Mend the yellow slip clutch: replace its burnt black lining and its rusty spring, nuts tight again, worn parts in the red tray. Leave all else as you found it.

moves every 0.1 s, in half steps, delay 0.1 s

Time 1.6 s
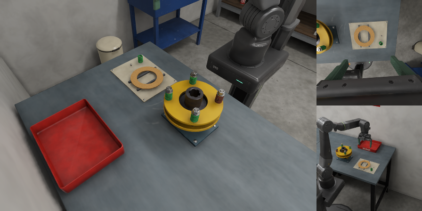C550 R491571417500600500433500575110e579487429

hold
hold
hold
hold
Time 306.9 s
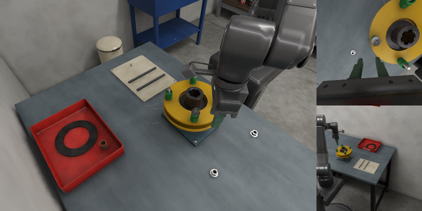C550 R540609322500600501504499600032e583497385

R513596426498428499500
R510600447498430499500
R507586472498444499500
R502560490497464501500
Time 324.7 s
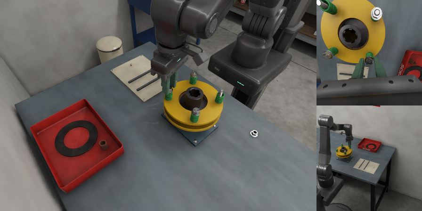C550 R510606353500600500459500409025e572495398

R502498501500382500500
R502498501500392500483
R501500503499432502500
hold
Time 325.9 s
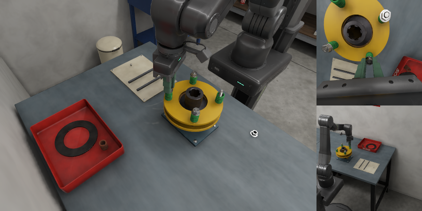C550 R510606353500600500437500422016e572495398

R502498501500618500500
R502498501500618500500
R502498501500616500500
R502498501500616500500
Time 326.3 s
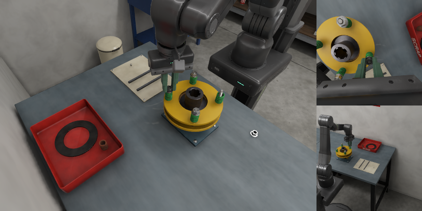C550 R510606353500600500401500488016e572495397

R502498501500618500500
R502498501500618500500
R502498501500616500500
R502498501500616500500
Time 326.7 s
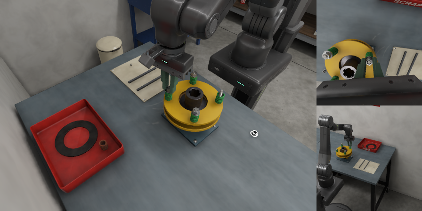C550 R510606353500600500434500576016e572495397

R502498501502618501500
R502498501502618501500
R502498501500616500500
R502498501500616500500
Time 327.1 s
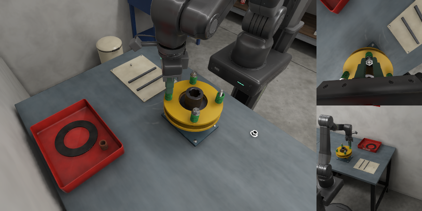C550 R510607353500600500516500599016e572495397

R502498501500616500500
R502498501500618500500
R502498501500618500500
R502498501500616500500
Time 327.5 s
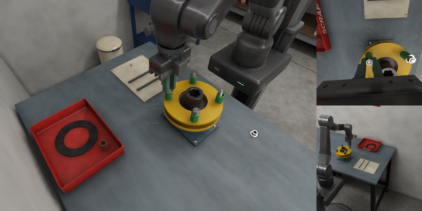C550 R510607353500600500586500551016e572495397

R502498501500616500500
R502498501500610500510
R502498501500570500509
hold
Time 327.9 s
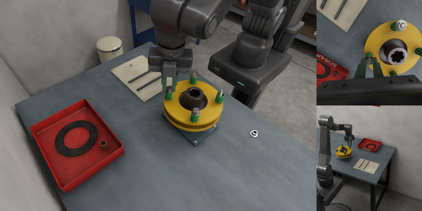C550 R510607353501600500599499484016e572495397

hold
R503498504500492500500
R503498504500452500500
R501498503500408500500
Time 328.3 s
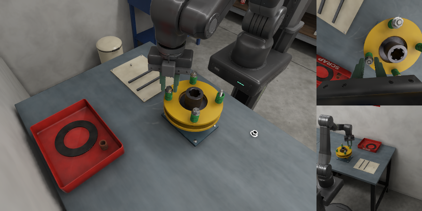C550 R510606353501600500600499494025e572495398

R502500501500386500500
R502500501500384500500
R502498501500384500500
R501498503500382500500
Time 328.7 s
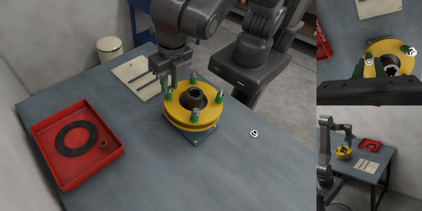C550 R510607353500600500577499564025e572495397

R501498503500382500500
R501498503500384500500
R502498501500384500500
R502500501498384499500
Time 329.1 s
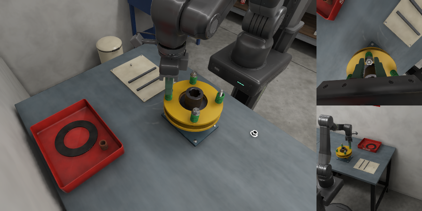C550 R510606353500600501490499599025e572495397

R502500501498382499500
R501498503500382500500
R501498503500384500500
R502498501500384500500
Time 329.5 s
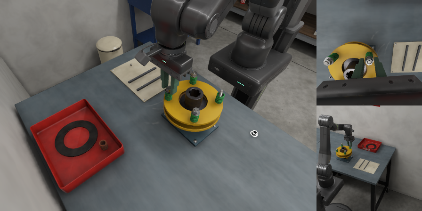C550 R510606353500600500424500565025e572495397

R502498501500384500500
R502498501500384500500
R501500503500382500500
R501500503500382500500
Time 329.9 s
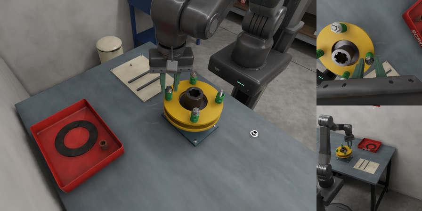C550 R510607353500600500404500473025e572495397

R501498503500384500500
R502498501498384499500
R502498501498384499500
R501498503499384502500
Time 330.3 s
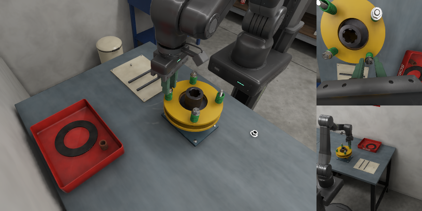C550 R510607353501600500449500414025e572495397

R501498503499382502500
R502498501500390500483
R502500501500432500500
R502500501500476500500
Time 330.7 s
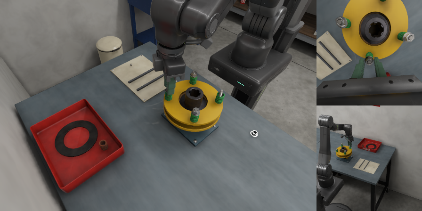C550 R510606353500600500527500404025e572495397

hold
hold
hold
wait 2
R502498501500548500500
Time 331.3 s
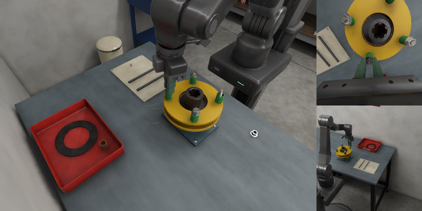C550 R510607353500600500531500405016e572495397

R502498501500596500500
R502498501500614500500
R502498501500616500500
R502498501500618500500
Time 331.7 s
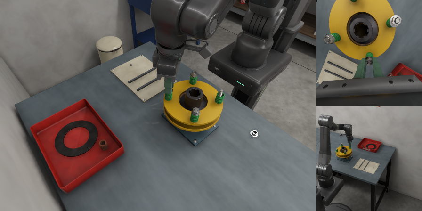C550 R510607353500600500456500410016e572495397

R502498501500618500500
R502498501500616500500
R501498503500616500500
R501498503500618500500
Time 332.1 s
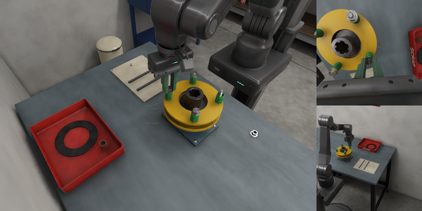C550 R510607353500600500406500466016e572495397

R501498503502618501500
R502498501502616501500
R502498501500616500500
R504498502500616500500
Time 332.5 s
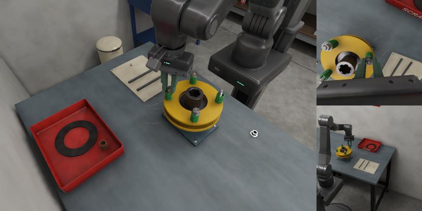C550 R510607353500600500420500559016e572495397

R504498502500618500500
R504498502500618500500
R504498502500616500500
R504498502500616500500
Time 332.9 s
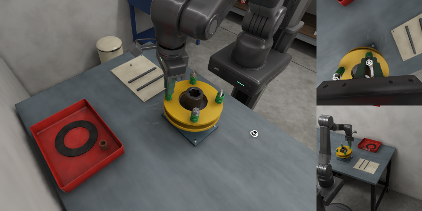C550 R510607353500600500483500599016e572495397

R504498502500618500500
R504498502500618500500
R502498501500616500500
R502498501500616500500
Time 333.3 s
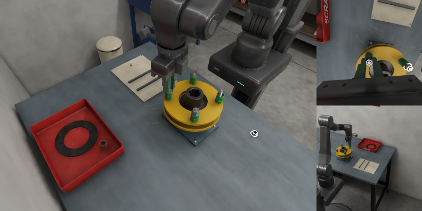C550 R510607353500600500565500576016e572495397

R502498501500618500500
R502498501500618500500
R502498501500608500510
R502498501500568500509
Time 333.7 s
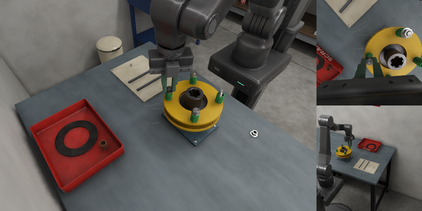C550 R510607353500600500600500500016e571495397

R502498501500526500500
hold
hold
hold
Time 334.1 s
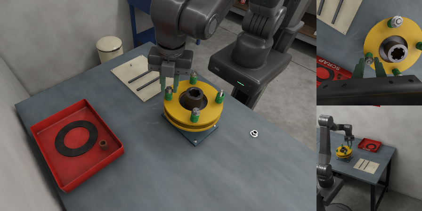C550 R510607353500600500598500479025e571495397

R501498503500492500500
R502498501500450500500
R502498501500408500500
R503500504500388500500
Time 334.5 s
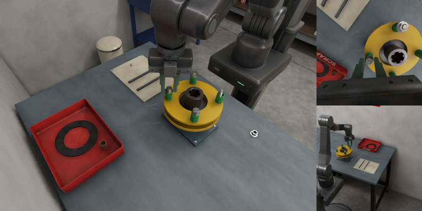C550 R510607352500600500599500515025e571495397

R503500504500384500500
R501498503500382500500
R502498501500382500500
R502498501500384500500
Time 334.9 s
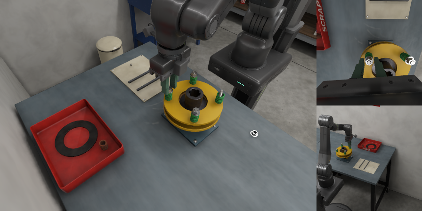C550 R510607353500600501552499585025e572495397

R502498501500384500500
R501498503500384500500
R501498503500384500500
R501498503498382499500
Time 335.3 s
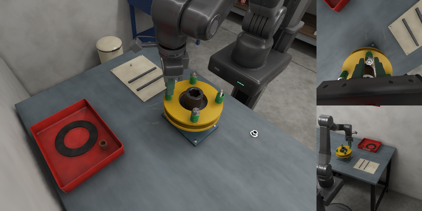C550 R510607353500600501479499598025e572495397

R502498501498382499500
R502500501500384500500
R502500501500384500500
R502498501500384500500
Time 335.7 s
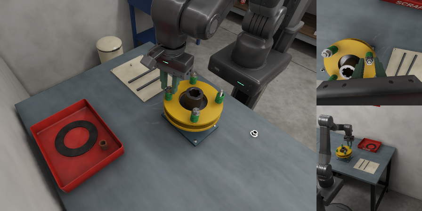C550 R510607353500600500407500537025e572495397

R501498503500382500500
R501498503500382500500
R501498503500384500500
R502498501499384502500
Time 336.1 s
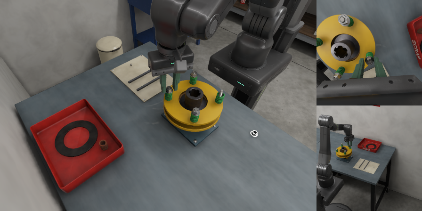C550 R510607353500600500412500453025e572495397

R502500501499384502500
R502500501500384500500
R501498503500382500500
R501498503500382500500
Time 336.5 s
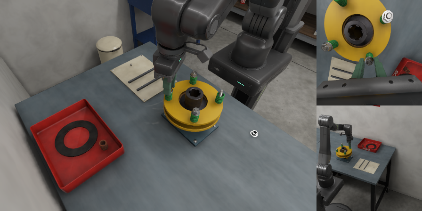C550 R510607353500600500469500405025e572495397

R502498501500392500483
R502498501500432500500
hold
R501498503500496500500
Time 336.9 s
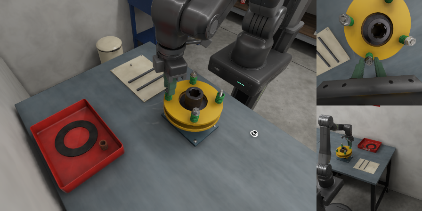C550 R510607353500600500531500405017e572495397

hold
hold
R502500501498508499500
R502500501498546499500
R502500501500586500500
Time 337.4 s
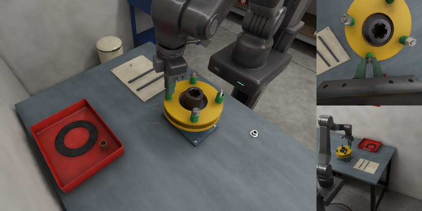C550 R510607353500600500530500405016e572495397

R502500501500606500500
R502500501500610500500
R501500503500610500500
R501500503500610500500
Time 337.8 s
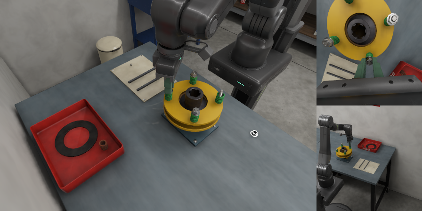C550 R510607353500600500450500413016e572495397

R501500503500610500500
R501500503500610500500
R501500503500610500500
R501500503500610500500
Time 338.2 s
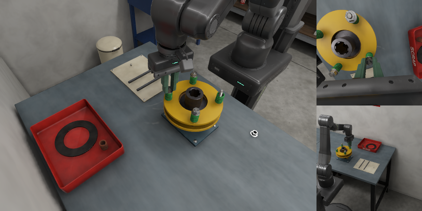C550 R510607352500600500403500477016e572495397

R501500503500610500500
R503500504500612500500
R503500504500612500500
R503500504500610500500
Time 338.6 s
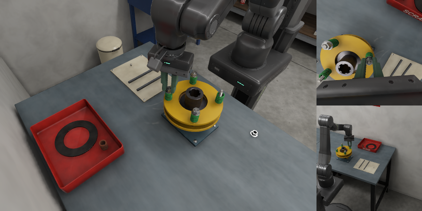C550 R510607353500600500418500557016e572495397

R504500502500610500500
R504500502500610500500
R504500502500610500500
R504500502500610500500
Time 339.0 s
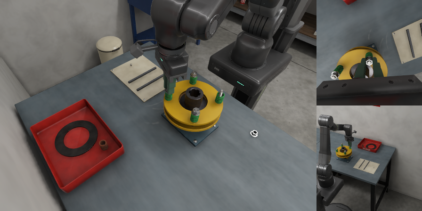C550 R510607353500600500475500597016e572495397

R504500502500610500500
R504500502500610500500
R504500502500610500500
R504500502500608500500
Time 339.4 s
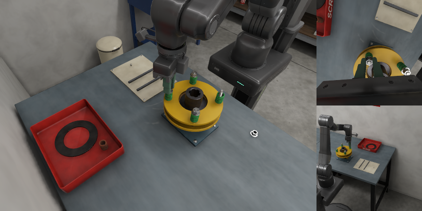C550 R510607353500600500562500578016e572495397

R504500502500596500500
R502500501500582500500
R502500501500560500500
R502500501500542500500
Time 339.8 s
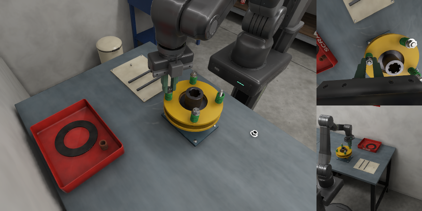C550 R510607353500600500597500523016e571495397

R502500501498524499500
hold
R502500501500504500500
hold
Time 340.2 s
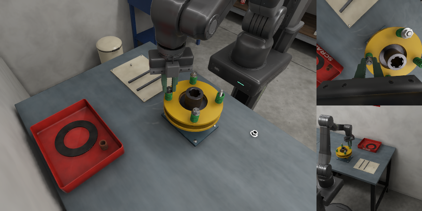C550 R510607353500600500599500511016e571495397

hold
R502500501500526500500
R502500501500546500500
R502500501500534500500
R502498501500514500500
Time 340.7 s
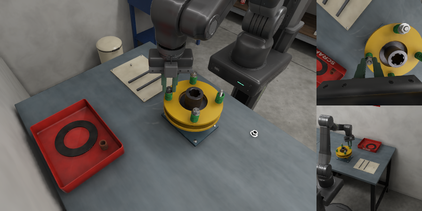C550 R510607353500600500600500495018e571495397

hold
hold
R503498504500502500511
hold
hold
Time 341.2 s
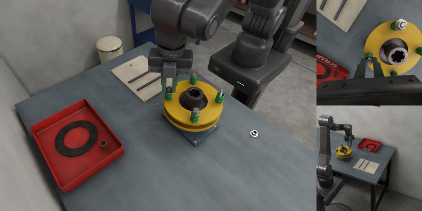C550 R510607353500600500599500489018e571495397

hold
R502496501
R503482499500498500500
R510464498500492500500
